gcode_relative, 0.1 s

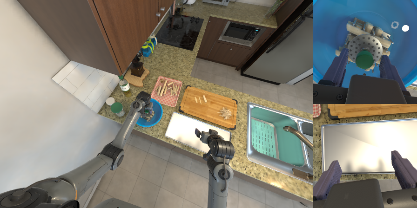R 429 -231 1161, 50 0 -87, 0 -100 0, 94. L 534 178 1021, 0 0 -100, 0 -100 0, 59. Base. Head 15 63. Camera 221 16 1814, 44 12 -89, 26 -97 0

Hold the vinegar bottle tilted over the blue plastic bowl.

T2 G91 G1 X2.6 Y3.1 Z14.3 A-0.1 B-3.7 C0.5 S88.2
